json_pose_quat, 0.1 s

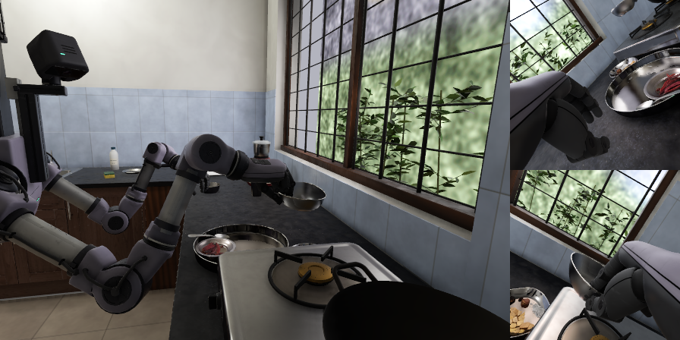R 644 -420 259, 49 6 -87, 85 -23 47, 0, tips 13 38 124, 21 51 126, 5 52 125, -12 43 55, -28 40 51. L 594 112 153, 25 -28 -93, -62 69 -37, 29, tips 15 -25 124, 22 -69 125, 5 -69 125, -13 -69 121, -33 -70 110. Base. Camera 274 -980 454, 46 87 -19, 88 -47 1
{"right": {"position": [0.644, -0.420, 0.259], "rotation": [0.136, 0.755, 0.604, 0.218], "gripper": 0.000, "thumb": [0.013, 0.038, 0.124], "index": [0.021, 0.051, 0.126], "middle": [0.005, 0.052, 0.125], "ring": [-0.012, 0.043, 0.055], "little": [-0.028, 0.040, 0.051]}, "left": {"position": [0.594, 0.112, 0.153], "rotation": [0.068, -0.348, 0.918, -0.178], "gripper": 0.029, "thumb": [0.015, -0.025, 0.124], "index": [0.022, -0.069, 0.125], "middle": [0.005, -0.069, 0.125], "ring": [-0.013, -0.069, 0.121], "little": [-0.033, -0.070, 0.110]}, "base": [0.000, 0.000, 0.000]}

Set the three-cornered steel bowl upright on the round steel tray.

{"right": {"position": [0.650, -0.369, 0.240], "rotation": [0.133, 0.708, 0.657, 0.222], "thumb": [0.020, 0.076, 0.104], "index": [0.019, 0.028, 0.115], "middle": [0.005, 0.035, 0.115], "ring": [-0.012, 0.042, 0.056], "little": [-0.027, 0.040, 0.051]}, "left": {"rotation": [0.068, -0.348, 0.918, -0.179], "index": [0.023, -0.070, 0.125], "middle": [0.005, -0.070, 0.125], "ring": [-0.013, -0.070, 0.121], "little": [-0.033, -0.070, 0.109]}}
